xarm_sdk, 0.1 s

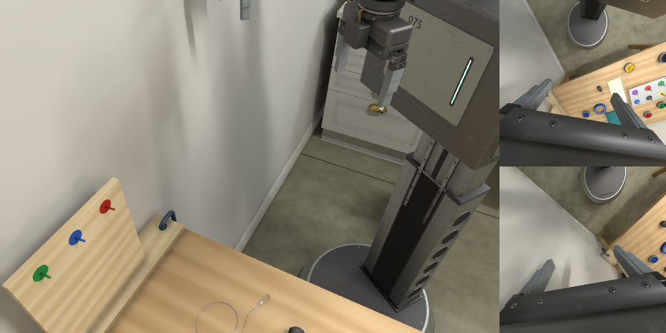R 388 -358 501, 0 0 -100, 0 100 0, 110. L 316 13 491, 0 0 -100, 0 100 0, 110. Camera 755 446 869, -32 -63 -71, -89 45 0
right.set_servo_cartesian([388.1, -358.0, 501.3, 179.8, 0.2, 179.9])
right.set_gripper_position(850)
left.set_servo_cartesian([315.6, 12.6, 490.7, 179.9, 0.0, -180.0])
left.set_gripper_position(850)

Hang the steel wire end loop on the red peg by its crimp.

right.set_servo_cartesian([382.7, -363.4, 501.1, 179.9, 0.1, 178.9])
left.set_servo_cartesian([316.5, 8.2, 490.5, 180.0, 0.0, -181.0])
